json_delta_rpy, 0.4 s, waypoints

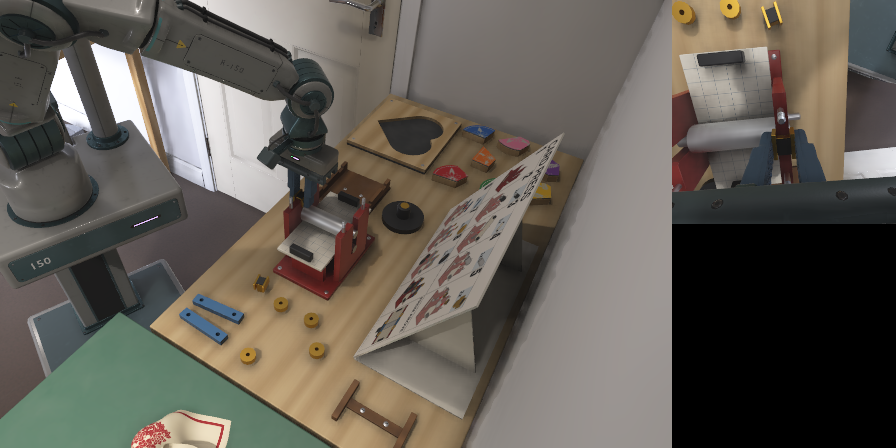R 386 369 131, -5 -2 -100, -92 -40 5, 20. Base. Camera 963 10 753, -56 42 -71, 58 82 3

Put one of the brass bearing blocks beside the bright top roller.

{"arm": {"position": {"x": -0.2, "y": -0.9, "z": -5.7}, "rotation": {"roll": 0.8, "pitch": -2.2, "yaw": 0.0}, "grip": 0.00}}
